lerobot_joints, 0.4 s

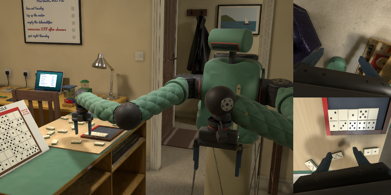R joints 86 8 95 120 96 89 37, 322 -770 65, 0 0 -100, -24 97 0, 66. L joints 78 21 -58 84 74 -116 56, 874 53 241, 0 0 -100, 0 -100 0, 110. Torso joints 561. Base. Camera 1747 164 652, -91 -35 -22, -36 93 1
{"right_j1.pos": 85.6, "right_j2.pos": 8.4, "right_j3.pos": 94.6, "right_j4.pos": 120.4, "right_j5.pos": 96.0, "right_j6.pos": 89.0, "right_j7.pos": 37.2, "right_grip.pos": 60, "left_j1.pos": 78.1, "left_j2.pos": 21.4, "left_j3.pos": -57.6, "left_j4.pos": 84.1, "left_j5.pos": 74.1, "left_j6.pos": -115.8, "left_j7.pos": 55.8, "left_grip.pos": 100, "t1.pos": 560.7, "forward.pos": 0.0, "left.pos": 0.0, "turn_left.pos": 0.0}

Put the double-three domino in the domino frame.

{"right_j1.pos": 84.9, "right_j2.pos": 8.5, "right_j3.pos": 95.3, "right_j4.pos": 115.5, "right_j5.pos": 97.3, "right_j6.pos": 88.3, "right_j7.pos": 38.1, "right_grip.pos": 60, "left_j1.pos": 78.1, "left_j2.pos": 21.5, "left_j3.pos": -57.5, "left_j4.pos": 84.3, "left_j5.pos": 74.1, "left_j6.pos": -115.8, "left_j7.pos": 55.8, "left_grip.pos": 100, "t1.pos": 561.2, "forward.pos": 0.0, "left.pos": 0.0, "turn_left.pos": 0.0}
